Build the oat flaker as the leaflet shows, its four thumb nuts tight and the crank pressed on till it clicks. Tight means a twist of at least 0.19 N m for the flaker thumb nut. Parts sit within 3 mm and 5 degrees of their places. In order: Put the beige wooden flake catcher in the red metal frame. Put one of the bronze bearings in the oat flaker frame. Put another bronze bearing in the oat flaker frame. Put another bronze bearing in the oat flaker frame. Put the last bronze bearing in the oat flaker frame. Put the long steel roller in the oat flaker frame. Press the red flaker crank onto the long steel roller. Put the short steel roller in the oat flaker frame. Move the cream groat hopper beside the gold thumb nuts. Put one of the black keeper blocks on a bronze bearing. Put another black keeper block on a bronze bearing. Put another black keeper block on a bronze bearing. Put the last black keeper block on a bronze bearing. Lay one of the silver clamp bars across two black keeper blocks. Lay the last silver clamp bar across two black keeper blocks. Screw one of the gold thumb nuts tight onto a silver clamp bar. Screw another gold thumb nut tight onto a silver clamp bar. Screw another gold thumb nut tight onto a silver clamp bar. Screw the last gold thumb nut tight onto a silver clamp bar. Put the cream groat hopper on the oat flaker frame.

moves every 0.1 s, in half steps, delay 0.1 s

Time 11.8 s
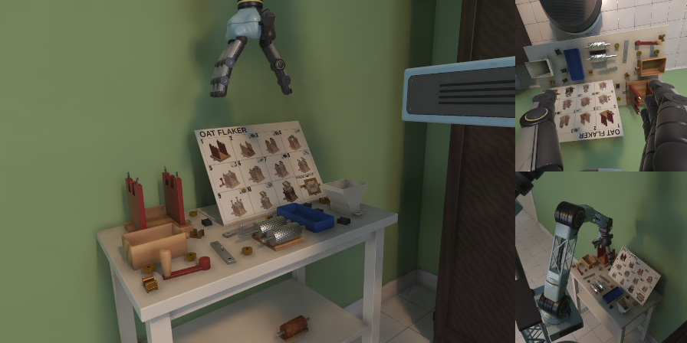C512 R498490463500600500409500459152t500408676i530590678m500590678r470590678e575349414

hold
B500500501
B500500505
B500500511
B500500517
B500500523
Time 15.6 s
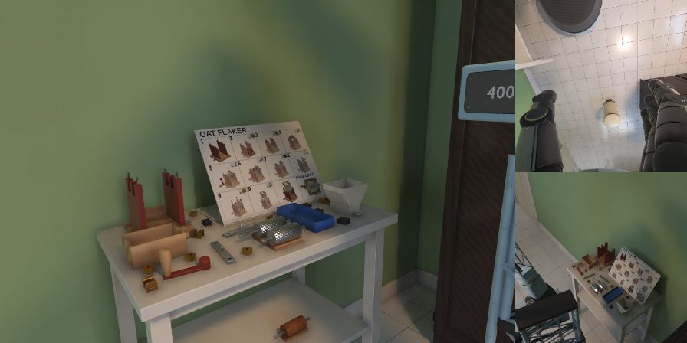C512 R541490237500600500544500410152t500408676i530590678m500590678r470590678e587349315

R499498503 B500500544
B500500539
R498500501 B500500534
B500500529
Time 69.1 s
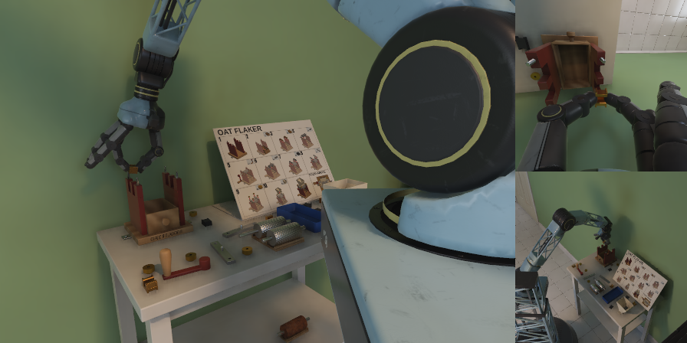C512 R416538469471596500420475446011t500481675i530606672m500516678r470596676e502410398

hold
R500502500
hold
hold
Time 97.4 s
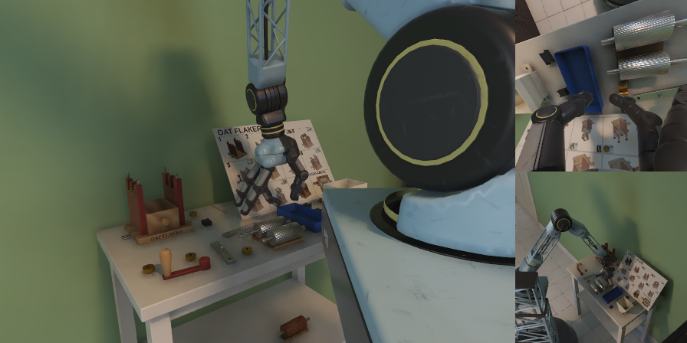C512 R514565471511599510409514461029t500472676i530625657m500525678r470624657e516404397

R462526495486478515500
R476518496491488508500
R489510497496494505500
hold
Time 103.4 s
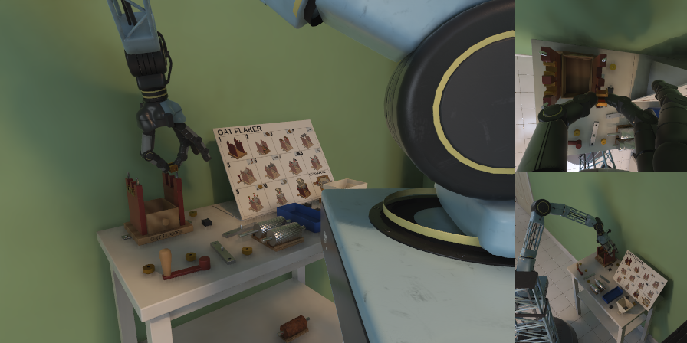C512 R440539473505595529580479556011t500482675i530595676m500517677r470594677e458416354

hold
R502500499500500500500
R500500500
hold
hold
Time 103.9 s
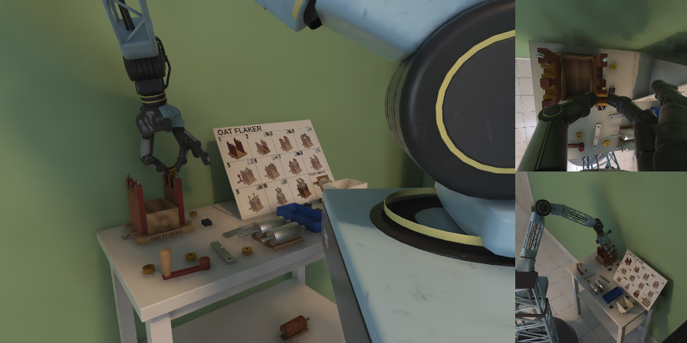C512 R440540473505595529581479555011t500482675i530595676m500517677r470594677e458416354

hold
R500502500501500495500
R499506503503498489500
R497508502504498488500
R497508502
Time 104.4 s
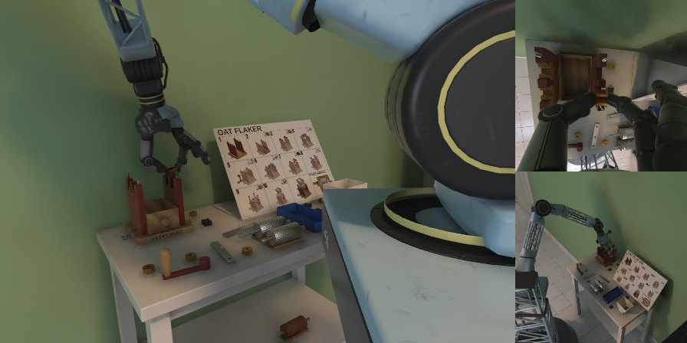C512 R440540473509595531579474555011t500482675i530595676m500517677r470594677e454420352

R500508500
R504504500
R506500499
R507500496
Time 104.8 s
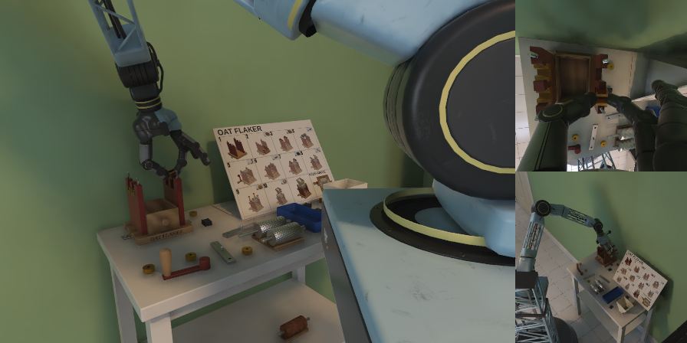C512 R440542473511594532579472555011t500482675i530595676m500517677r470594677e454421352

R507502500494502501500
R506502506483502506500
R505504509474502507500
R505504509469502507500
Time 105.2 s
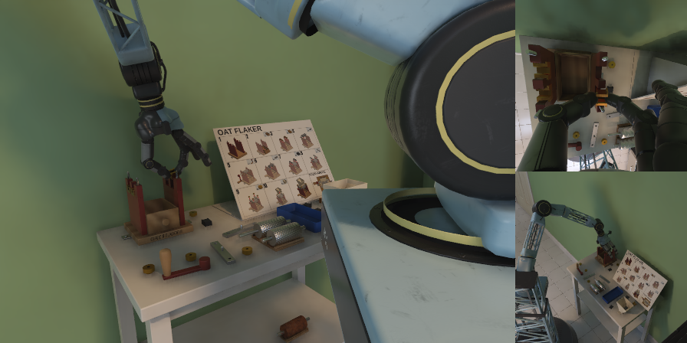C512 R441542474508597521580481557011t500482675i530595676m500516677r470594677e457420359

R505504509472502508500
R505506509474502507500
R501506506480500505500
R499508503489500504500
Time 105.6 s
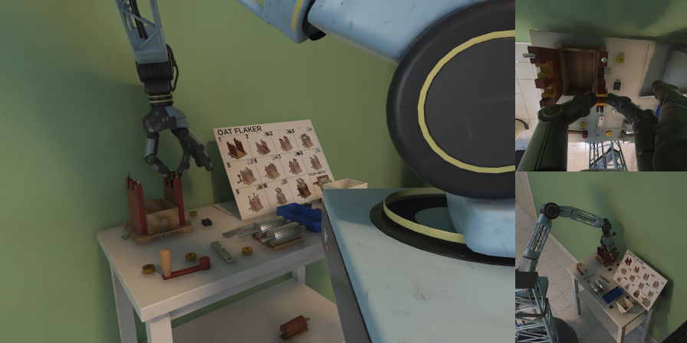C512 R441543475504600504581494558011t500482675i530595676m500516677r470594677e461422372

R500508500497500502500
R500510500
R500512500
R500510500
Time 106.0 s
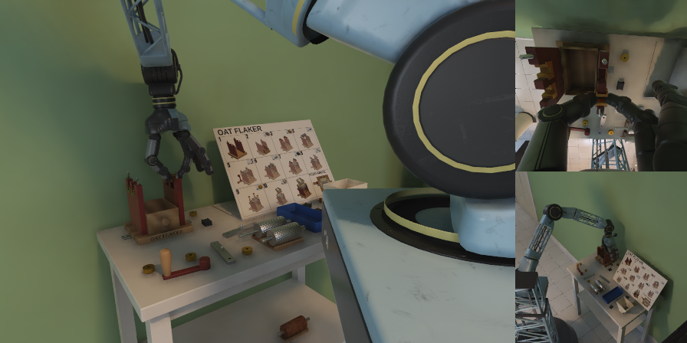C512 R441546475503600501581497558011t500482675i530595676m500517677r470594677e461424374

R500510500
R501512502
R500510500
R500508500
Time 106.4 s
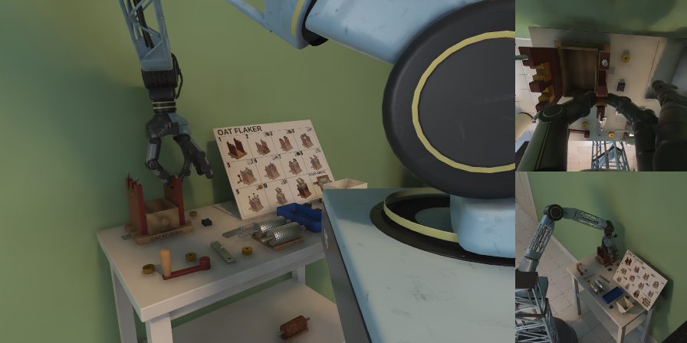C512 R441548475503600501581497558011t500482675i530595676m500517677r470594677e460425374

R500508500
R500508500
R500506500
hold
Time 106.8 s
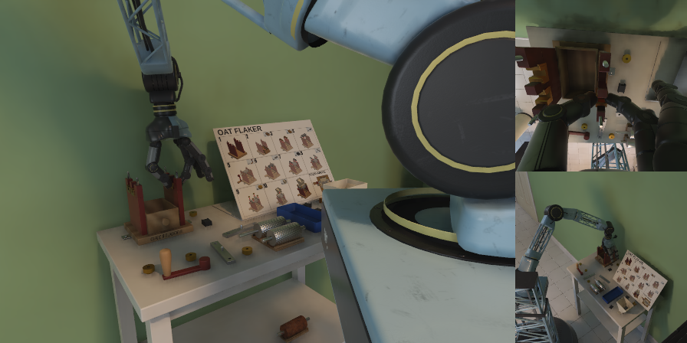C512 R441550475503600501582497558011t500482675i530595676m500516677r470594677e460425375

hold
R500502500t500510496m500483493
Rt500499500m500499500
Rm500501500
hold
Rt500500499
Rt500499500m500500499
Rt500495500i500502499m500504500r500502499
Rt500493500i500515492m500506500r500516491
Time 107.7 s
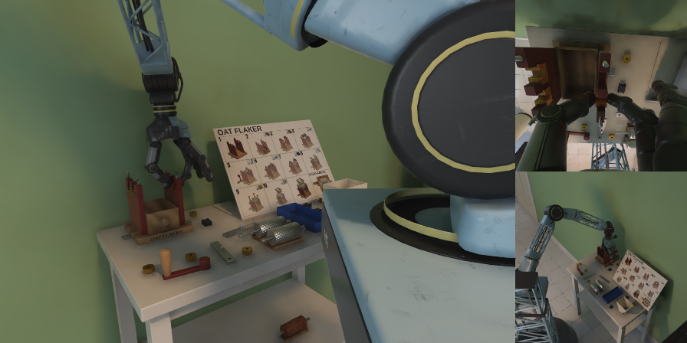C512 R441550475503600501581497558017t500479675i530595676m500519677r470594677e460425375

Rt500493500i500520489m500507500r500523487
R500496500t500497500i500520488m500503500r500523485
R500484500i500515489r500515489
R500466500i500511491m500499501r500506495
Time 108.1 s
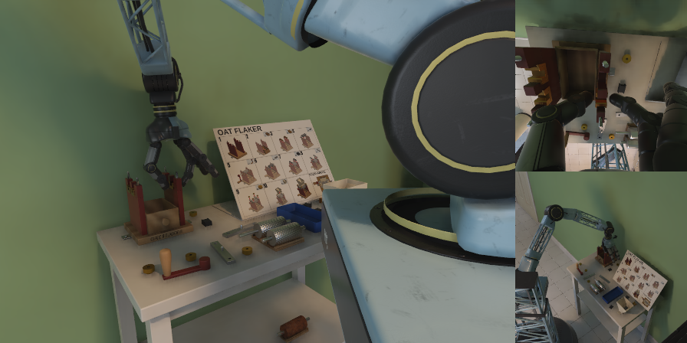C512 R441549475503600501581497558029t500473675i530617664m500525677r470617663e460425375

R504440500r500503497
R511420503t500498500m500502500r500505496
R544426518t500496501i500502498m500504500r500505496
R581448533498502501500r500505496
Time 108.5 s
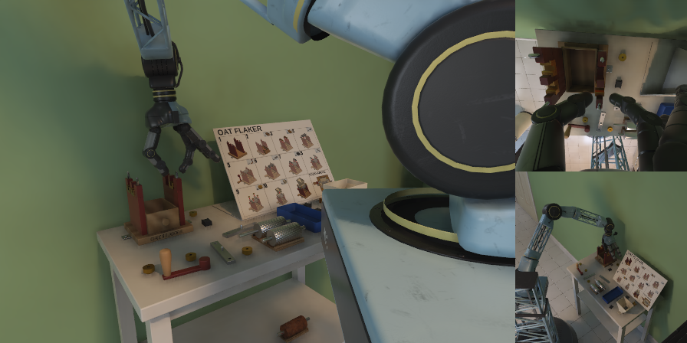C512 R443535476503600502581497558029t500473675i530623658m500525678r470619662e465418372

R607480545498504501500t500497500r500504496
R613504548498504501500r500502498e532496541
R612522547r500502498
R611530545500504500500r500504496
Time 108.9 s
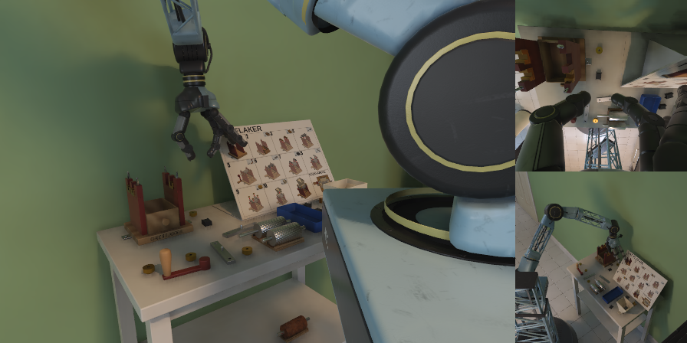C512 R469533487502600500583498556036t500469676i530624657m500528678r470622660e474416381

R611534545
R611538545500504500500
R611542545498506501500r500504496
R610542543r500505496
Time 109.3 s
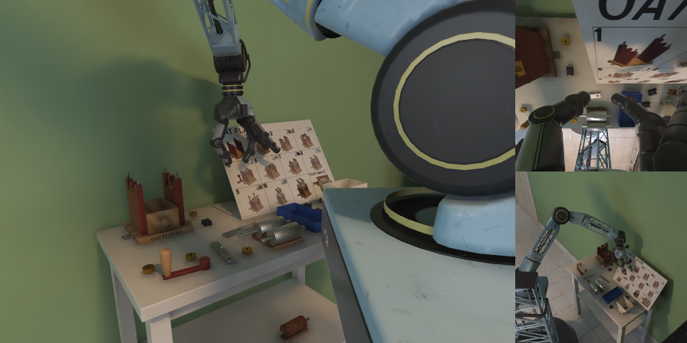C512 R493542496502600499585499553036t500469676i530624657m500528678r470622660e482419394

R607542543501504502500
R606546544501504502500r500503497
R607548545501504502500
R607548543501504502500e546540561
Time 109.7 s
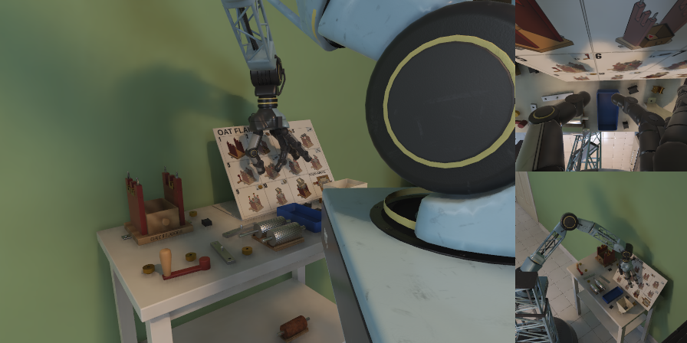C512 R514550505500600499586500551036t500469676i530624657m500528678r470625656e493426409

R607548543501504502500
R606550544502504499500
R602550541502504499500
R594548536501504502500
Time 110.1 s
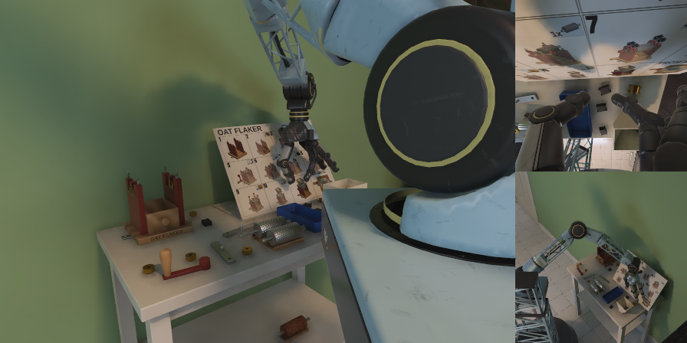C512 R537562514500600498587501549036t500469676i530624657m500528678r470625656e504436422

R574540530
R552530520
R527518510
R512508504
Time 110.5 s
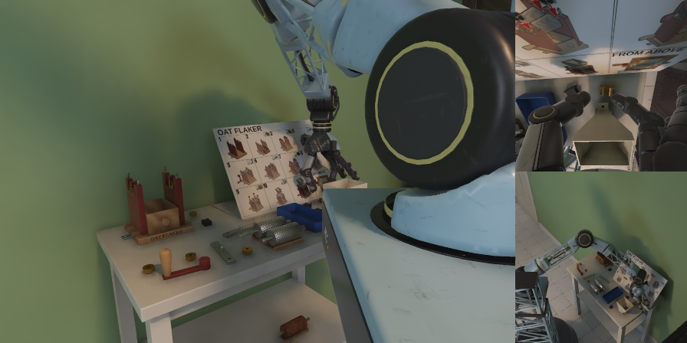C512 R552570520499600498588502548036t500469676i530624657m500528678r470625656e513443429

hold
R500500500
hold
hold
hold
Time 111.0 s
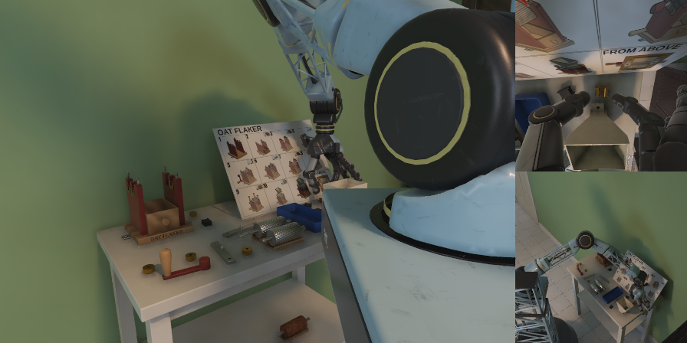C512 R553570520499600499588501548036t500469676i530624657m500528678r470625656e513443429

R503514498502498499500
R507528496502496499500
R507534496
R503530498
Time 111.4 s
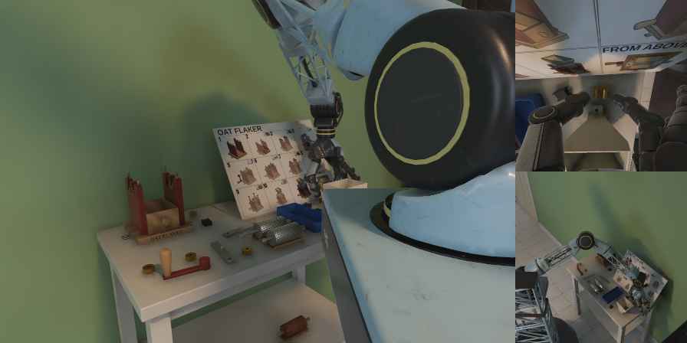C512 R554575520500600499587501549036t500469676i530624657m500528678r470625656e514445430

R502522499
R500514500t500501500m500498500
Rt500504500m500495500
R500502500
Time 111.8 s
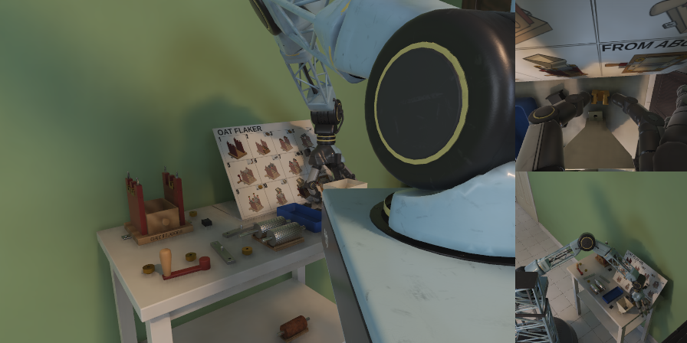C512 R554579520500600500587501549034t500470676i530624657m500527678r470625656e514447431

R500502500t500504500m500495500
Rt500504500m500495500
Rt500504500m500495500
Rt500504500m500495500
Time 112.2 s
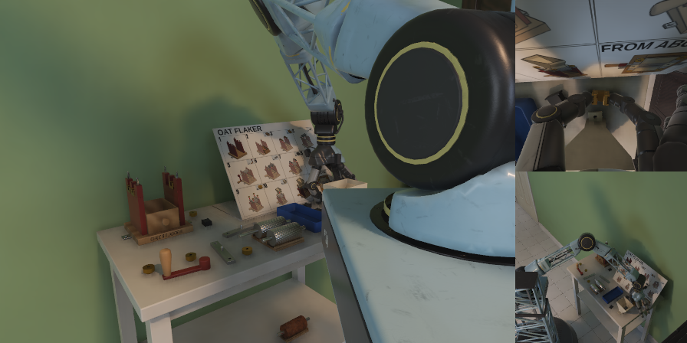C512 R554579520500600500587500549024t500475676i530624657m500522678r470625656e514447431

Rt500499500m500499500
Rt500507497i500497503m500487495r500496503
Rt500516494i500495505m500475489r500493506
Rt500523491i500493506m500467484r500493506
Ri500492506r500492506
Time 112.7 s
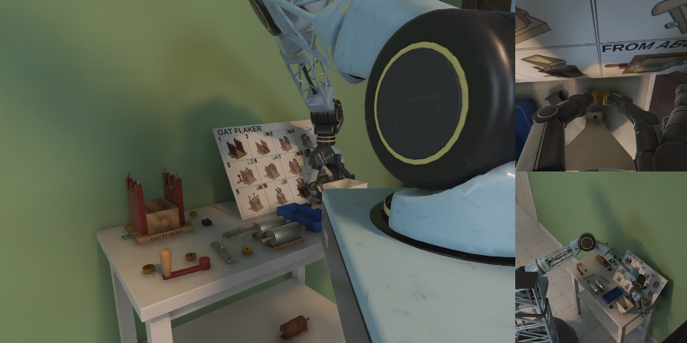C512 R554579520500600500587501549019t500476675i530620661m500518677r470620661e514447431

Ri500492506r500492506
R500496500i500492506r500492506
R500482500i500492505r500492505
R499464498i500492505r500492505
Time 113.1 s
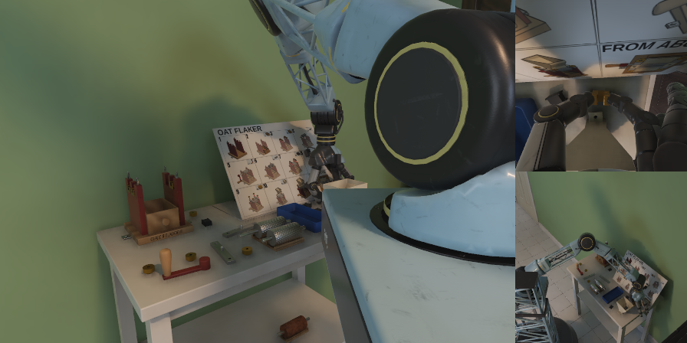C512 R554579520500600499587501549018t500477675i530612667m500519677r470612667e514447431

R494440494i500492505r500492505
R485422486i500492505r500492505
R461414470i500492504r500492504e466442455
R439418453
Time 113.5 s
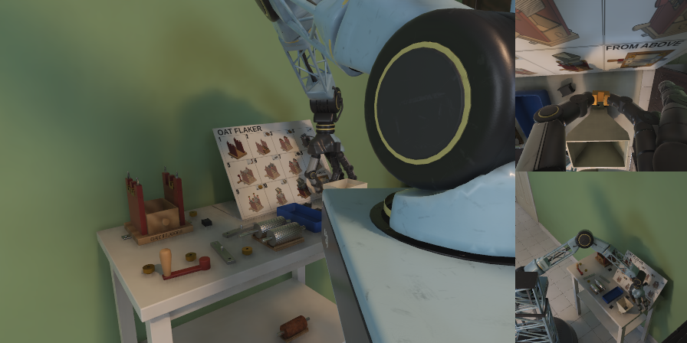C512 R550563516499600500587501549018t500477675i530601674m500519677r470601674e510436424

R422432440r500495502
R416446434497504499500i500496502r500496502
R411458430497510499500
R404468427497518499500
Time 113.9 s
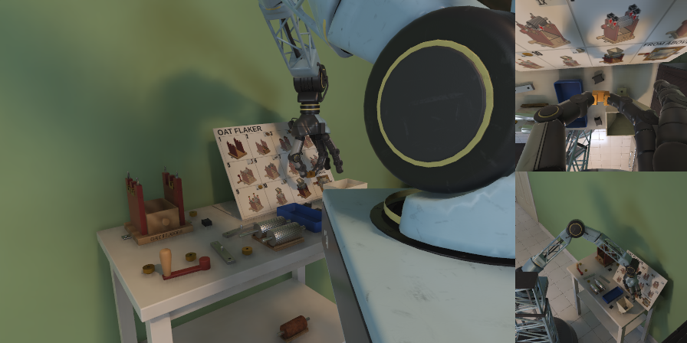C512 R535551505500600500588500547018t500477675i530596676m500519677r470596676e499422408

R403478425497524499500
R403488425498526501500
R403496425498528501500
R403500425497532499500e437486431
